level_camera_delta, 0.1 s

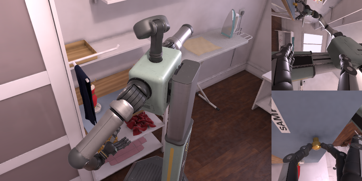R 45 1221 1397, -38 86 -34, 66 0 -75, 21, tips 0 -21 145, 23 97 134, 0 18 146, -23 99 132. L -101 1139 954, 69 -30 66, -28 -95 -14, 126, tips 0 76 145, 23 -74 147, 0 -74 147, -23 -74 147. Base. Camera 2004, -1 63 77, 100 2 0

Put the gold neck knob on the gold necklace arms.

R501489500500500500485t500513495i500494505m500481493r500493505 L500500500500500500500t500500500 B500500500
